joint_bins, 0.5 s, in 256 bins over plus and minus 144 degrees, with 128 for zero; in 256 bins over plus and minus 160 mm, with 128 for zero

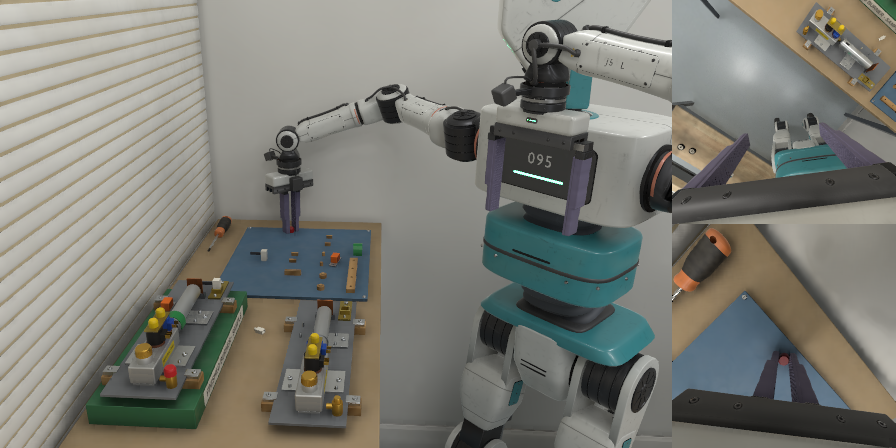R joints 77 110 -101 70 103 -70 52, 162 -746 13, 1 0 -100, -100 7 -1, 19. L joints 127 29 -83 113 130 -98 89, 291 78 324, 0 0 -100, 0 -100 0, 128. Torso joints 397. Base. Camera 1098 562 664, -60 -71 -37, -76 65 0

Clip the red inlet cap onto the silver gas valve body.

127 130 133 134 125 125 132 0 128 128 128 128 128 128 128 255 128 128 128 128
